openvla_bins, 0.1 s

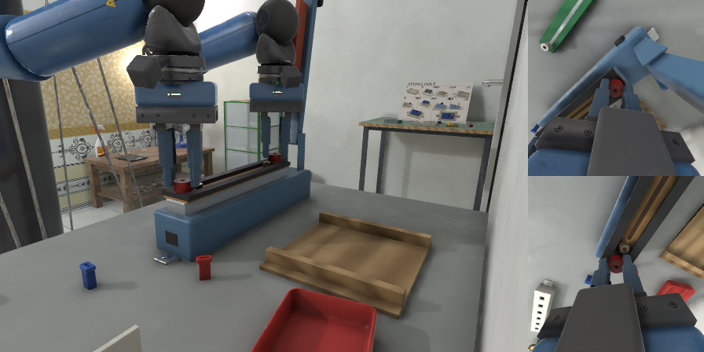R -109 0 452, -1 97 26, 100 0 6, 23. L 21 -48 636, -1 97 26, 100 0 6, 23. Base. Camera 224, 1 -97 -25

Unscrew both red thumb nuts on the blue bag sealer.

128 128 128 128 89 118 40 128 128 128 128 89 117 40 128 128 128
